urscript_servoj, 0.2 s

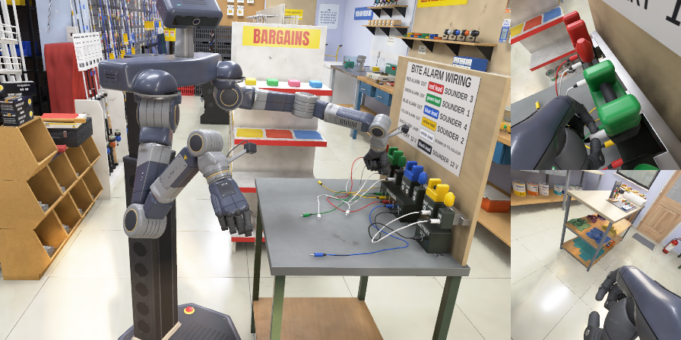R joints 67 28 -47 126 14 -105 43, 421 -345 184, 19 18 -97, 70 -71 0, 8, tips 17 30 106, 18 63 108, 7 44 74, -10 40 66, -21 39 60. L joints 33 83 -92 35 58 -86 132, 645 451 121, 34 -3 -94, 49 -85 21, 0, tips 16 -36 106, 19 -56 109, 7 -46 62, -10 -44 55, -22 -42 51. Torso joints 627. Base. Camera 792 -1163 661, -37 87 -33, 91 41 5
servoj([1.1664, 0.4909, -0.8269, 2.2011, 0.2442, -1.8257, 0.7567]) # right
rq_move(233) # right
set_thumb([0.017, 0.030, 0.106]) # right
set_index([0.018, 0.063, 0.108]) # right
set_middle([0.007, 0.044, 0.074]) # right
set_ring([-0.010, 0.040, 0.066]) # right
set_little([-0.021, 0.039, 0.060]) # right
servoj([0.5690, 1.4446, -1.6022, 0.6078, 1.0199, -1.5043, 2.3097]) # left
rq_move(255) # left
set_thumb([0.016, -0.036, 0.106]) # left
set_index([0.019, -0.056, 0.109]) # left
set_middle([0.007, -0.046, 0.062]) # left
set_ring([-0.010, -0.044, 0.055]) # left
set_little([-0.022, -0.042, 0.051]) # left
set_torso([0.627])
set_base([0.000, 0.000, 0.0000])

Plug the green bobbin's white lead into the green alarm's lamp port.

servoj([1.1613, 0.4937, -0.8286, 2.1959, 0.2418, -1.8243, 0.7606]) # right
set_thumb([0.017, 0.031, 0.106]) # right
set_middle([0.007, 0.043, 0.073]) # right
set_little([-0.021, 0.039, 0.059]) # right
servoj([0.5414, 1.4464, -1.5999, 0.5493, 1.0166, -1.4860, 2.2856]) # left
set_thumb([0.020, -0.054, 0.094]) # left
set_index([0.023, -0.037, 0.094]) # left
set_middle([0.007, -0.045, 0.062]) # left
set_ring([-0.010, -0.044, 0.056]) # left
